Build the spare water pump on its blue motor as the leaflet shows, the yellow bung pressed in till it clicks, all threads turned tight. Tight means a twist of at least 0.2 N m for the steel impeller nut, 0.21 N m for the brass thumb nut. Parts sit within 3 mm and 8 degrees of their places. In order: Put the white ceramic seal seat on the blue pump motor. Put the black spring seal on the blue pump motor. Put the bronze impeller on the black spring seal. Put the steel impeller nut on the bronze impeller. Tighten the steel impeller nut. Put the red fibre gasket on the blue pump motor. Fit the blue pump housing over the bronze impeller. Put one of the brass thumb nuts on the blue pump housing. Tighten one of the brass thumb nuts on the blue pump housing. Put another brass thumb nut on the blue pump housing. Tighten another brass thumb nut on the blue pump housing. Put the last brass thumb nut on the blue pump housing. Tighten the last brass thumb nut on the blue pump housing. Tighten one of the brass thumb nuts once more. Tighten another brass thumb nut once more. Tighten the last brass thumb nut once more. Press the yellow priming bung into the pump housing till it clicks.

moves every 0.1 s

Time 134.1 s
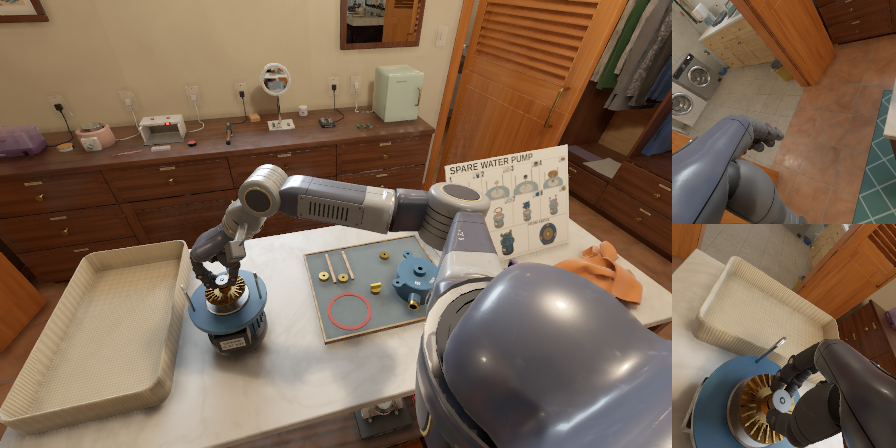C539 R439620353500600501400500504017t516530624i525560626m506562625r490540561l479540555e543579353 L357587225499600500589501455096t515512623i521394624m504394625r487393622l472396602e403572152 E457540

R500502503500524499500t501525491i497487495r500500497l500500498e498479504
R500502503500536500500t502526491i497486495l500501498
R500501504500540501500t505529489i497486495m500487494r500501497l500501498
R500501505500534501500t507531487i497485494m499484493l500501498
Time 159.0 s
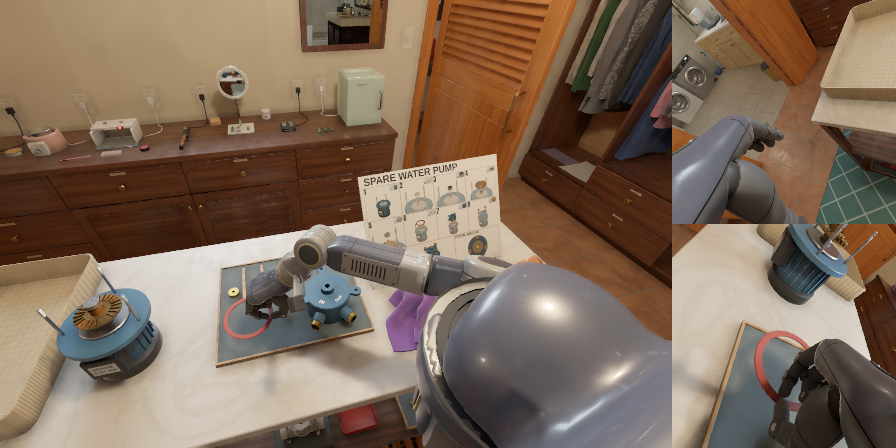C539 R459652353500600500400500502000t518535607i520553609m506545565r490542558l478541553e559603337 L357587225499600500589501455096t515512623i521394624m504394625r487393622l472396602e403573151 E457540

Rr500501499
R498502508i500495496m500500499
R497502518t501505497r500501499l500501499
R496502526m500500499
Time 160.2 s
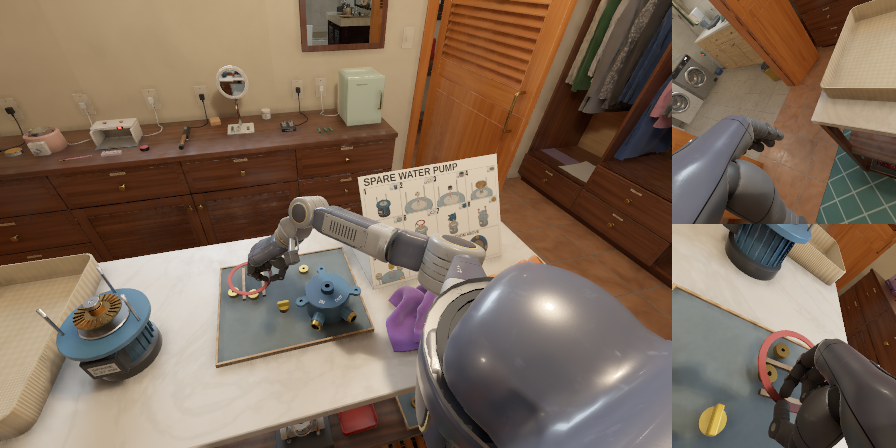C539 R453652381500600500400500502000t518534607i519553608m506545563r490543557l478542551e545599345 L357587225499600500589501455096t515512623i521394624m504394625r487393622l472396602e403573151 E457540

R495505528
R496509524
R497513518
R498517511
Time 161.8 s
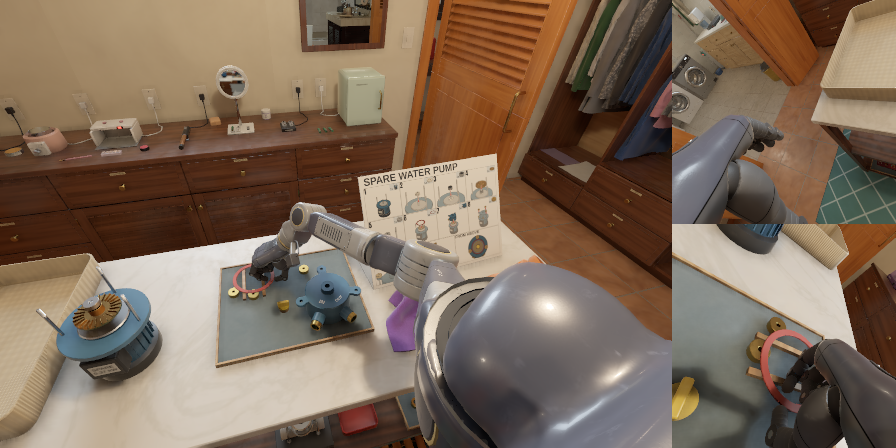C539 R452663389500600500400500502011t517527607i518562608m506544565r490542558l478542552e535603345 L357587225499600500589501455096t515512623i521394624m504394625r487393622l472396602e403573151 E457540

Rt499492501m500500506r500499503l500499503
Rt499497499m500500506r500497504l501498504
Rt500501499m500500505r500498504l501498503
R499498504m500500504l501499503e510493503
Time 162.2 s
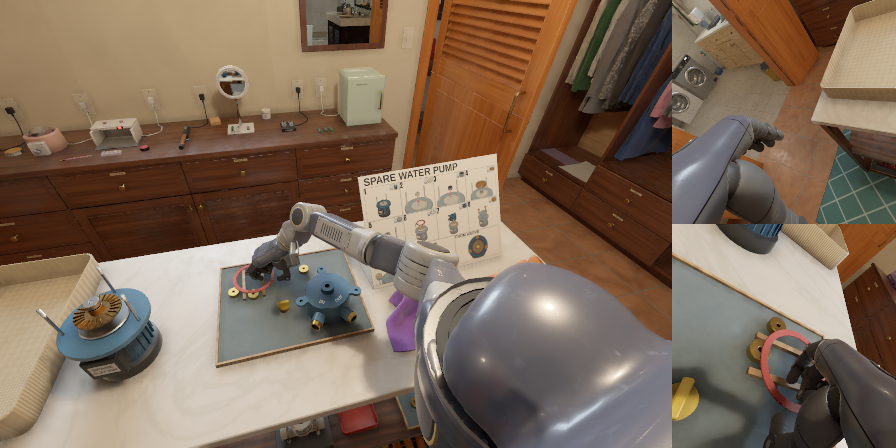C539 R452663389500600500400500502021t517522606i517572607m506543572r490539563l479538557e535603345 L357587225499600500589501455096t515512623i521394624m504394625r487393622l472396602e403573151 E457540

R499490504r500500502e512489504
R499486504l500500501
R498484504m500500501r500501501l500500501
R494485503499501500500r500501501l500500501
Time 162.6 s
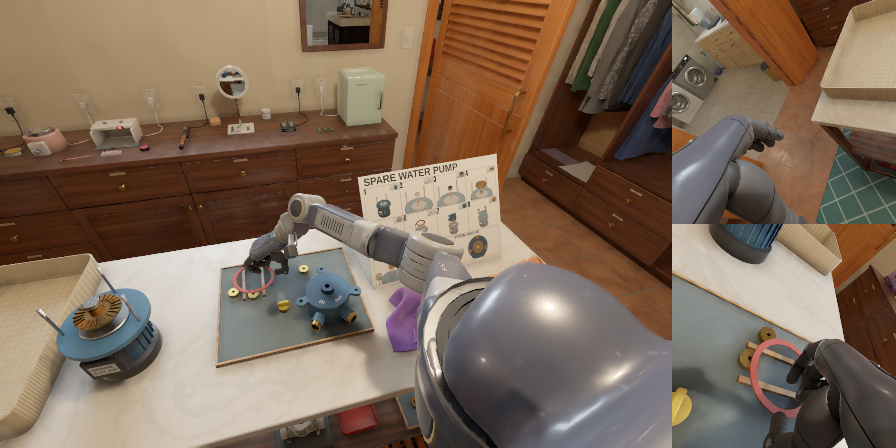C539 R451656389500600500400500502020t517523606i517572607m506544574r490539565l478538558e536599347 L357587225499600500589501455096t515512623i521394624m504394625r487393622l472396602e403573151 E457540

R489486502499503501500r500501501
R483489502500504501500r500501501
R480492502500504501500
R481495502500504501500r500500501
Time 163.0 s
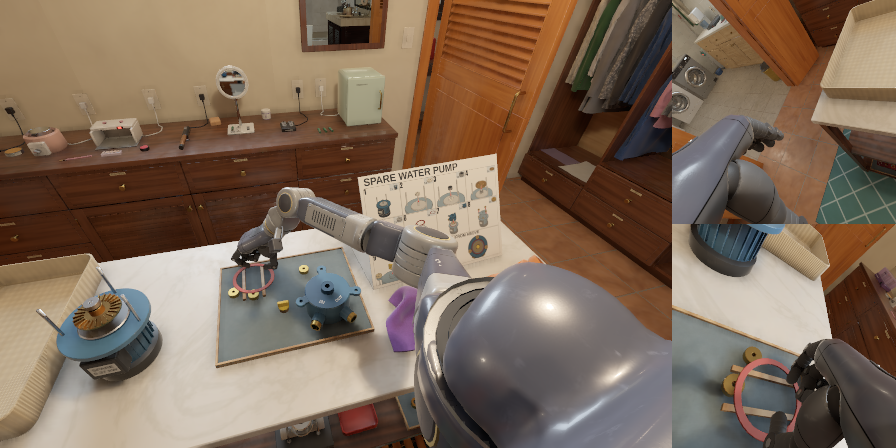C539 R444651389499600500400499508020t517523606i517572607m506544574r490540566l478539559e534597349 L357588225499600500589501455096t515512623i521394624m504394625r487393622l472396602e403573151 E457540

R484496503500504501500
R489498503
R495501503
hold
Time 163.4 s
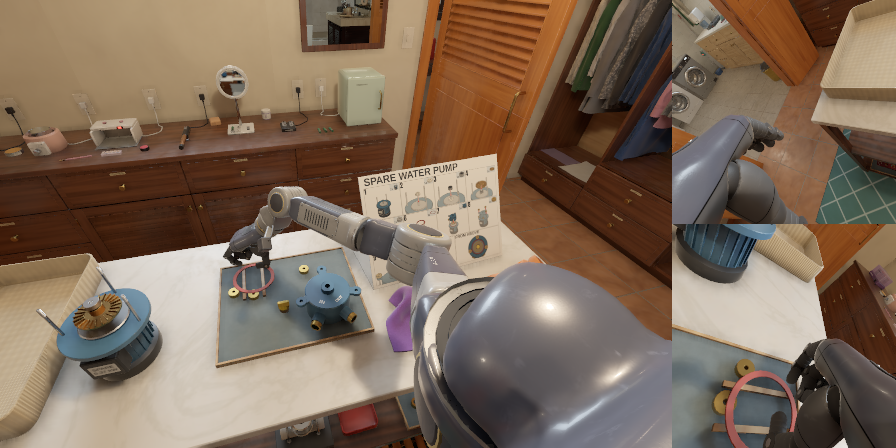C539 R440649389498600500401498511020t517523606i517572607m506544574r490540566l478539559e531596349 L357587225499600500589501455096t515512623i521394624m504394625r487393622l472396602e403573151 E457540

hold
Rt500499502i500502502m500500501
Rt500489510i499513505m499504511r500500504l501500502
Rt500471514i500536506m498525533r498509529l501500515
Rt499455506i503547500m498564537r496544547l497521541
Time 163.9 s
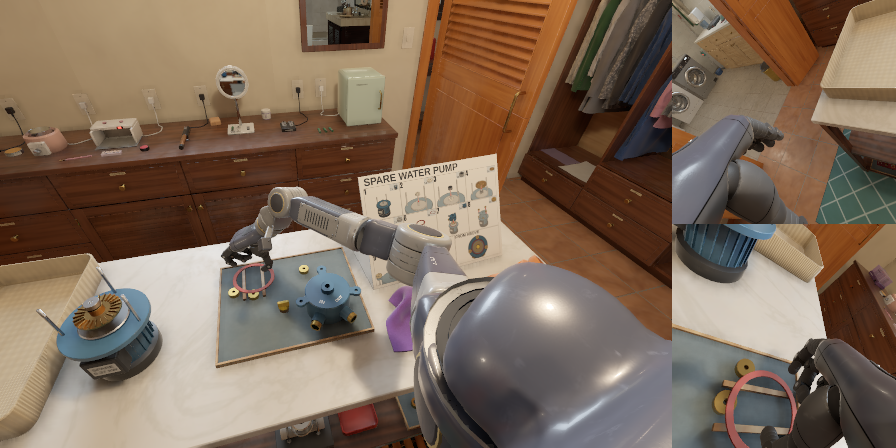C539 R440649389498600500401498511061t517502620i516598615m505558601r490543587l480537570e531596349 L357587225499600500589501455096t515512623i521394624m504394625r487393622l472396602e403573151 E457540

Rt496454490i505540493m499577519r495578535l490561539
Rt496471486i504522492m500555500r496577506l490583505
Rt499487490m500524494r502546490l491561483
Rt501494495m500510496r503518491l499527481
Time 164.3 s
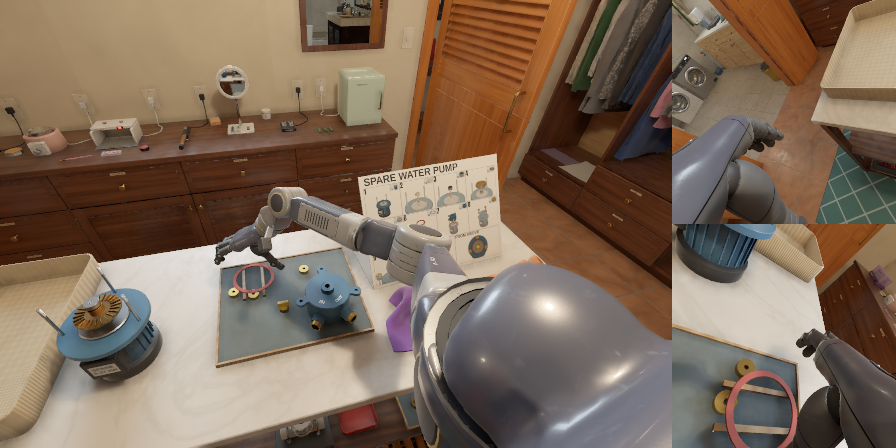C539 R440649389498600500401498511096t514465608i520629607m504626610r486627607l467621588e531596349 L357587225499600500589501455096t515512623i521394624m504394625r487393622l472396602e403573151 E457540

Rt502498498l501507492
Rt501507506i501492507m500496504r501492507l504494506
Rt500511509i501489510m500489509r500490509l503492508
Rt500504503i500499500m500499500r500496504l502497503
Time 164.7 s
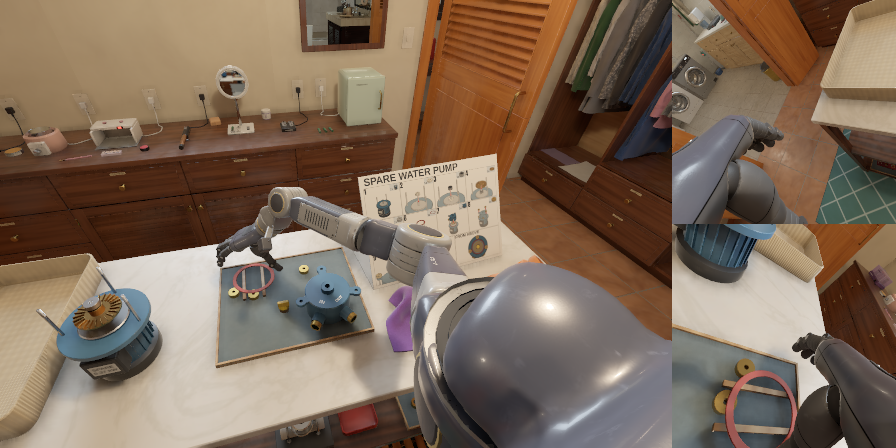C539 R440649389498600500401498511096t515472614i521622614m504622615r488622612l471617592e531596349 L357587225499600500589501455096t515512623i521394624m504394625r487393622l472396602e403573151 E457540

Rt500498499i500498502m500498502r500498501
Rt500500499i500497503m500497503r500498501l500499502
Rt500502501i500496503m500495504l500500501
Rt500503502i500496502l500498502
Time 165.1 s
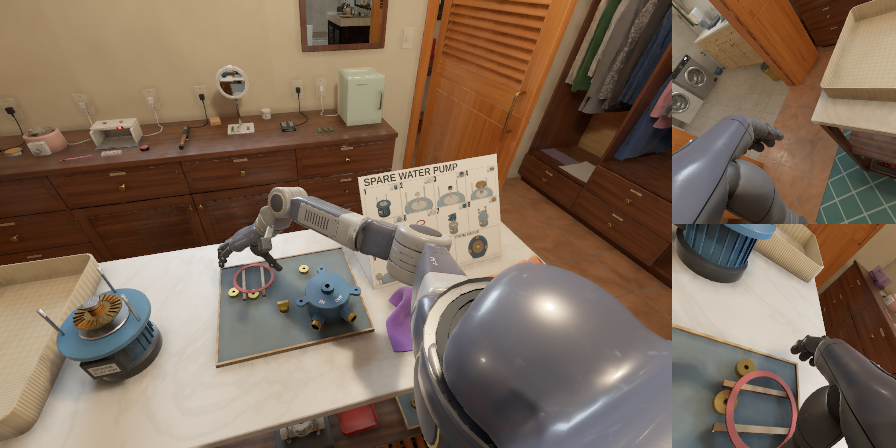C539 R440649389498600500401498511096t515472613i521620616m504620617r488620613l471618592e531596349 L357587225499600500589501455096t515512623i521394624m504394625r487393622l472396602e403573151 E457540

Rl500498502
Rt500502502
Rt500499500i500501500m500499501
Rt500503501i500498501m500498501
Rt500501500i500501500m500499500
Ri500500501
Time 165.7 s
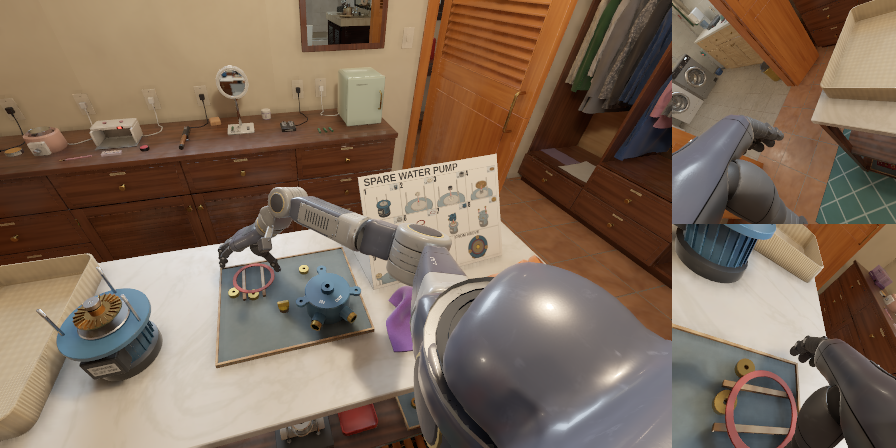C539 R440649389498600500401498511096t515475615i521619617m504618617r488620613l471616594e531596349 L357587225499600500589501455096t515512623i521394624m504394625r487393622l472396602e403573151 E457540

Ri500501500m500501500
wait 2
R499511505500497500500
R498519506500495500500
R498521506500495500500e497502500
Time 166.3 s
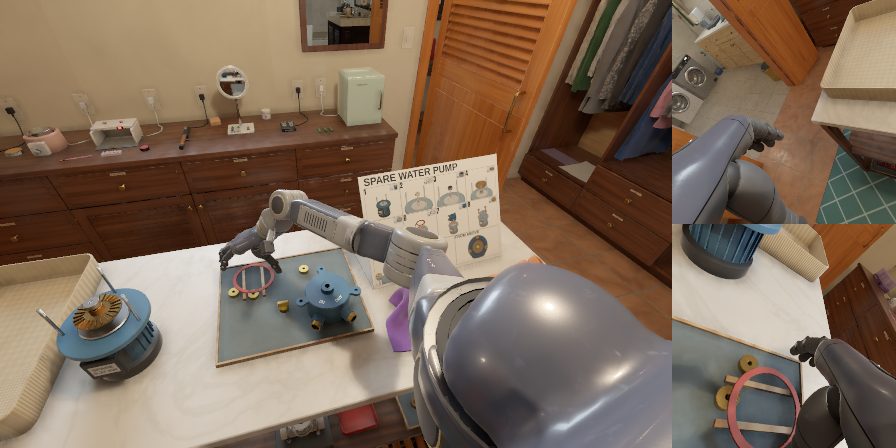C539 R440653389498600500400498507096t515475615i521619617m504619618r488620613l471616594e529598349 L357587225499600500589501455096t515512623i521394624m504394625r487393622l472396602e403573151 E457540

R498519506500496500500e499501500
R499517505500497500500e501502499
R499515504e503502499
R499512504
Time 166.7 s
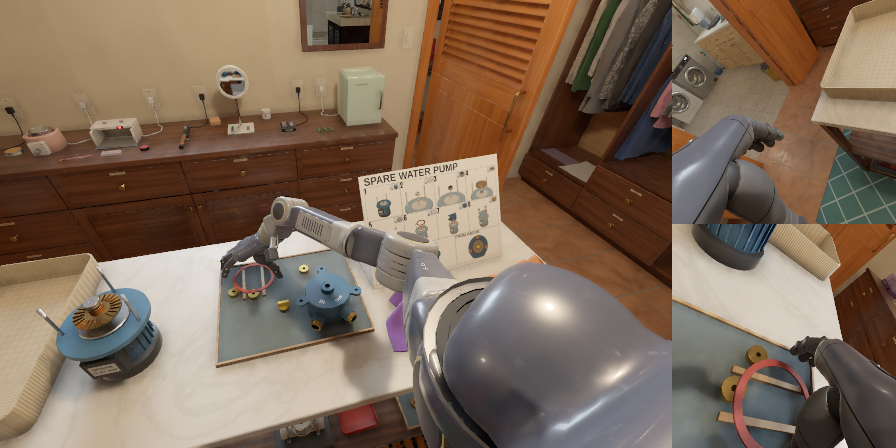C539 R440659390498600500400498503096t515475615i521619617m504619618r488620613l471616594e526600348 L357587225499600500589501455096t515512623i521394624m504394625r487393622l472396602e403573151 E457540

R499509504
R499506504
hold
R499503504
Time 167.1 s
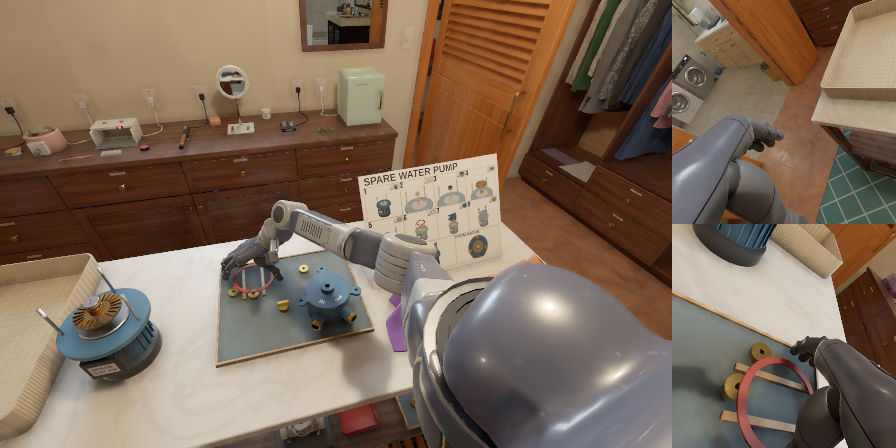C539 R440661390498600500400498503096t515475615i521619617m504619618r488620613l471616594e526600347 L357587225499600500589501455096t515512623i521394624m504394625r487393622l472396602e403573151 E457540

Rt500502502i500494504m500495503r500497503l501496503
Rt500505503i500493504m500494503r500496503l501495504
Ri500492504m500494503r500495503l500495504
Ri500493504m500495503r500494503l500495504
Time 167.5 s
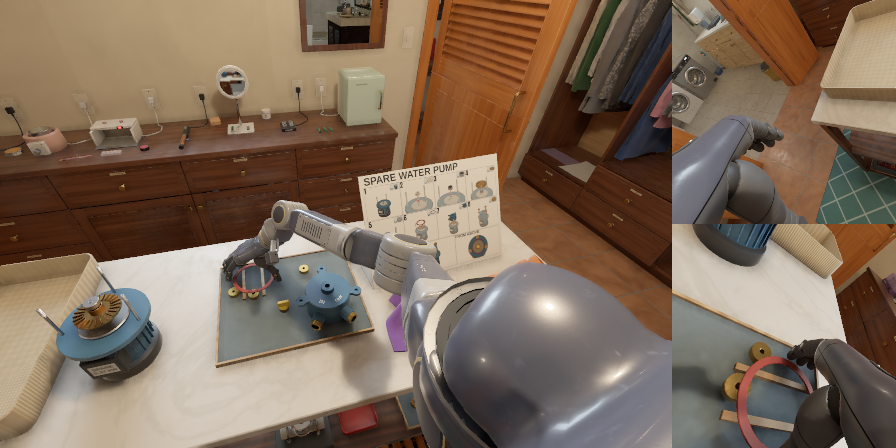C539 R440661390498600500400498503096t515479618i521611621m504613621r488615617l472610598e526600347 L357587225499600500589501455096t515512623i521394624m504394625r487393622l472396602e403573151 E457540

Rt500502501m500496503r500495503l500495503
Rt500502501i500494503m500496503r500496503l500495503
Rt500502501i500494502m500495502r500496503l500495503
Rt500503502i500495502m500494502r500495502l500498502
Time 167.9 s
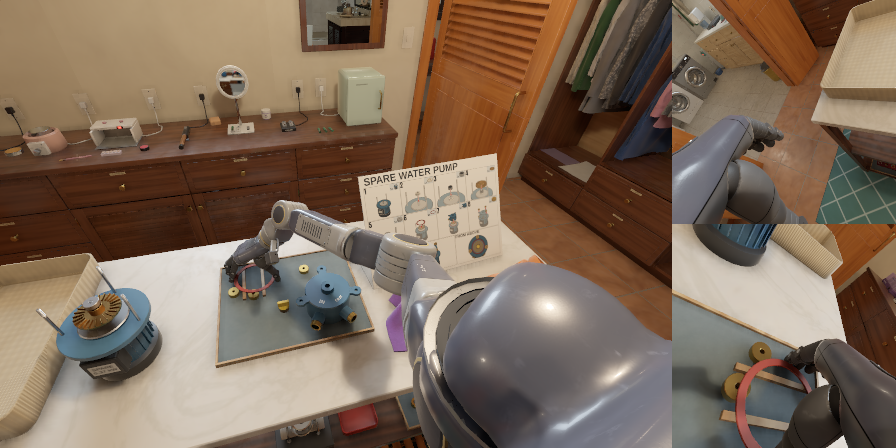C539 R440661390498600500400498503096t515481619i521604625m504607625r488609621l472604602e526600347 L357587225499600500589501455096t515512623i521394624m504394625r487393622l472396602e403573151 E457540

Ri500501500m500495501r500494501
Rt500499499i500502499m500495500r500495501l500499501
Rm500495500r500494500l500498501
Rt500503501i500499500m500501500r500495500l500496502
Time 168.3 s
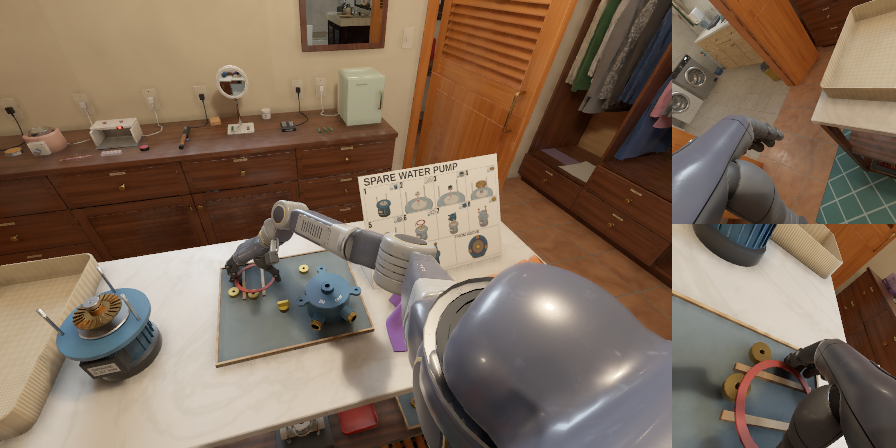C539 R440661390498600500400498503096t515480618i521604625m504601625r488601622l472602604e526600347 L357587225499600500589501455096t515512623i521394624m504394625r487393622l472396602e403573151 E457540

Rt500507503m500502500
Rt500508503i500501500m500501500
Rt500506502
R499502504i500499500
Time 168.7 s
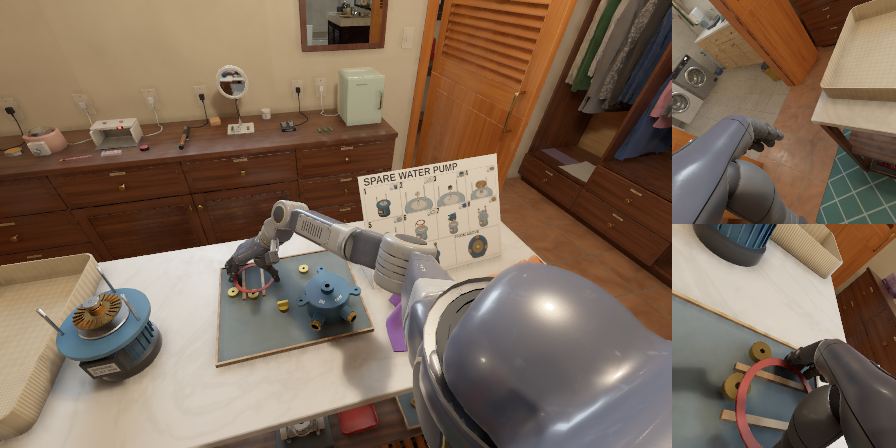C539 R440661390498600500400498503096t515484621i521606624m504604625r488600621l472600605e526600347 L357587225499600500589501455096t515512623i521394624m504394625r487393622l472396602e403573151 E457540

R498500504t500502501
R499497504
R499493504
R499486504
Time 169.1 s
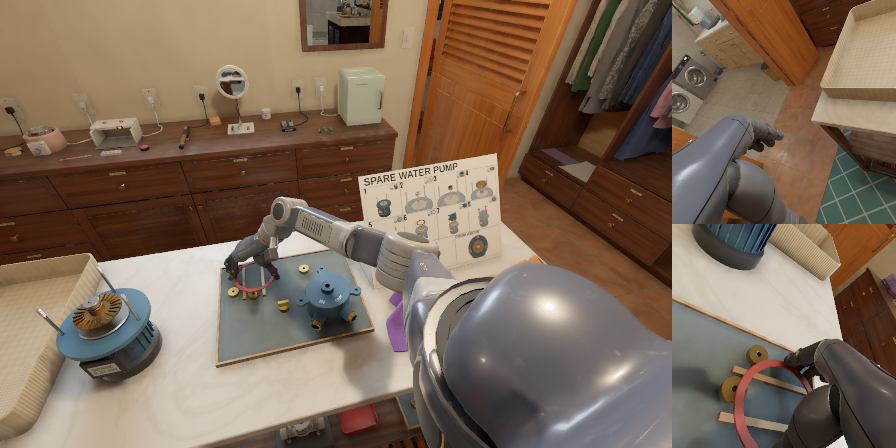C539 R440658389498600500400498503096t515483621i521604625m504604625r488600621l472600605e527599348 L357587225499600500589501455096t515512623i521394624m504394625r487393622l472396602e403573151 E457540

R499480504
R500480504
R500484504499500500500
R499491504
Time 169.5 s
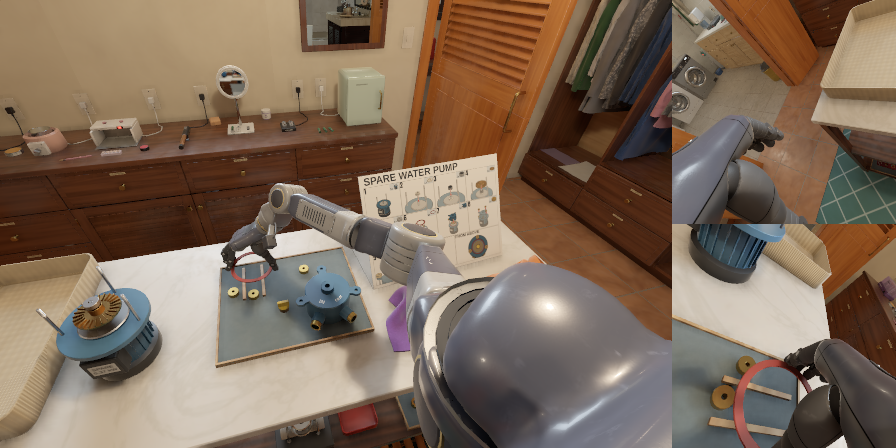C539 R440649390498600500400498503096t516483621i521604625m504604625r488600621l472600605e529596349 L357587225499600500589501455096t515512623i521394624m504394625r487393622l472396602e403573151 E457540

hold
Rt498504501
hold
hold
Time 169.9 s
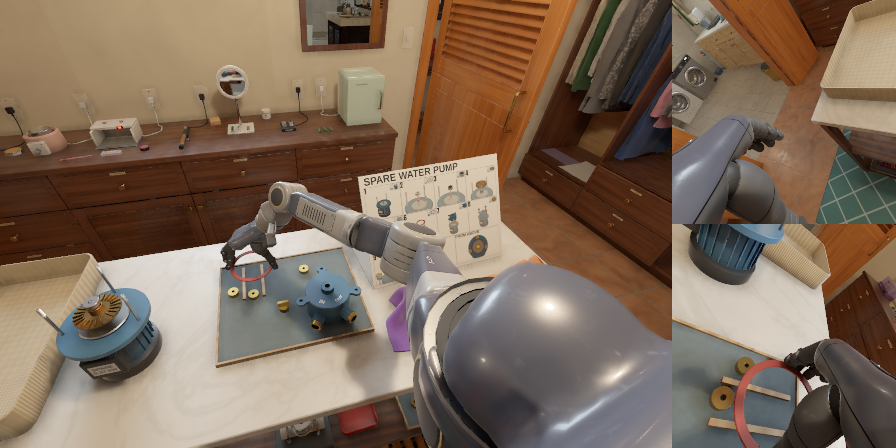C539 R440649390498600500400498503096t514483621i521604625m504604625r488600621l472600605e529596349 L357587225499600500589501455096t515512623i521394624m504394625r487393622l472396602e403573151 E457540

R499502503
Rt501503501 E509501
E532505
E564510
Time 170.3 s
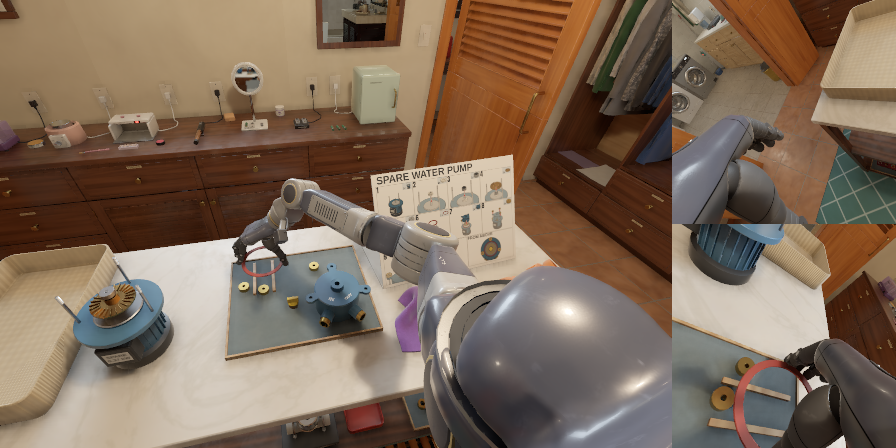C540 R452648393498600500401498510096t515483621i521604625m504604625r488600621l472600605e537596347 L357587235499600500586501449096t515512623i521394624m504394625r487393622l472396602e397573158 E462541

E590514
E600516
E588514
E558510
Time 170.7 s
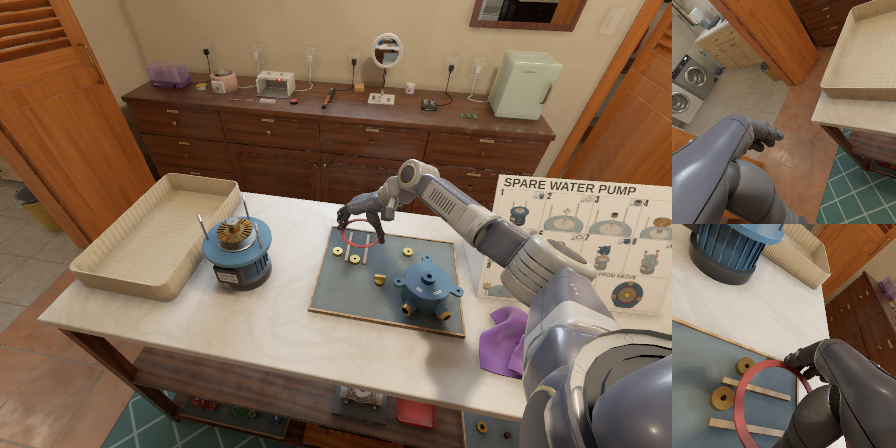C544 R519647398498600501412498548096t515483621i521604625m504604625r488600621l472600605e579594322 L369586289500600500559501419096t515512623i521394624m504394625r487393622l472396602e377571203 E484544

hold
hold
hold
hold
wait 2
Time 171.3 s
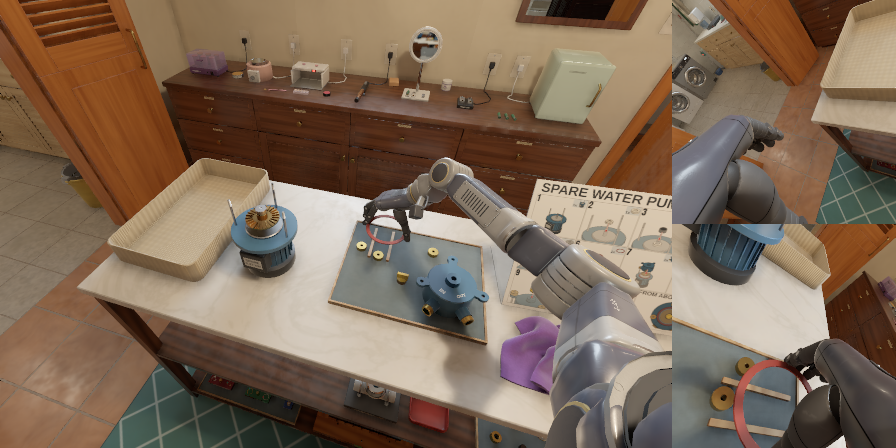C545 R529647397498600501416498553096t515483621i521604625m504604625r488600621l472600605e585594317 L373586298500600500554501416096t515512623i521394624m504394625r487393622l472396602e376571211 E488545

R490494502500502500500e508490499
R477485500500505500500e507486502
R465477497500507500500e504482506
R456471496500508500500e499478510
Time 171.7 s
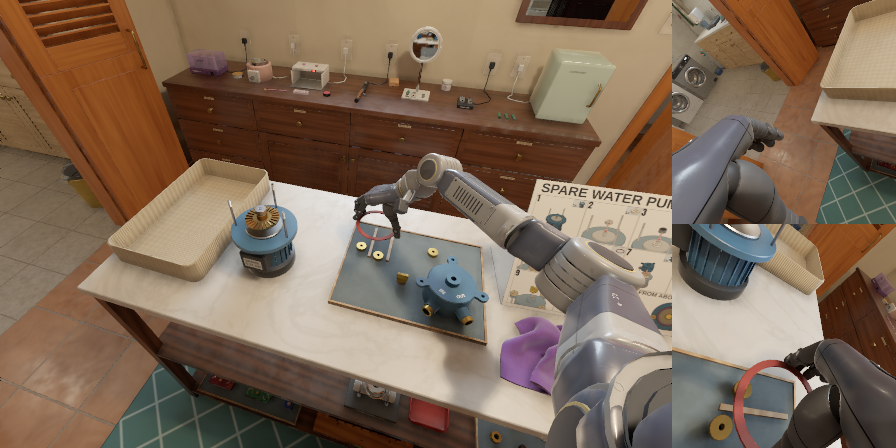C545 R520641395498600501419498559096t515483621i521604625m504604625r488600621l472600605e585591318 L373586298500600500554501416096t515512623i521394624m504394625r487393622l472396602e375571211 E488545

R452468495499509500500e492473515
R452468495499510501500e487471517
R452467495500510501500
R452467495500509501500t498503500
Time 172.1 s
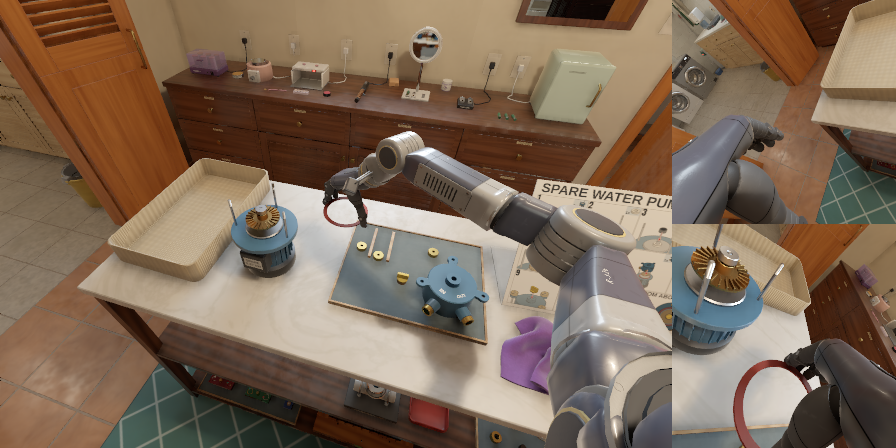C545 R499626392498600501428498570096t515483621i521604625m504604625r488600621l472600605e579581325 L373586298500600500554501416096t515512623i521394624m504394625r487393622l472396602e376571211 E488545

R451467495499509501500
R451467495499510500500e462466518
R451466495500510500500t500503501e459464515
R452467495500510501500e454468512
